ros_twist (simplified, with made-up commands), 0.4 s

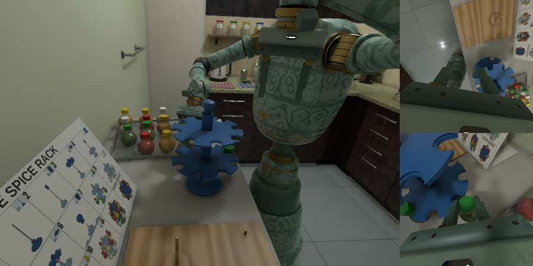R 503 31 132, 44 61 -66, 81 -58 1, 35. L 422 403 391, 1 -1 -100, 75 -67 1, 60. Base. Camera 738 778 510, -33 -84 -42, -94 34 4

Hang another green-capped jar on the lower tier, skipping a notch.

right_twist: {linear: {x: -0.001, y: 0.020, z: 0.001}, angular: {x: 0.00, y: 0.00, z: 0.00}}
right_gripper: {position: 0.001}
left_twist: {linear: {x: 0.000, y: 0.000, z: 0.000}, angular: {x: 0.00, y: 0.00, z: 0.00}}
left_gripper: {position: 0.060}
cmd_vel: {linear: {x: 0.000, y: 0.000}, angular: {z: 0.000}}
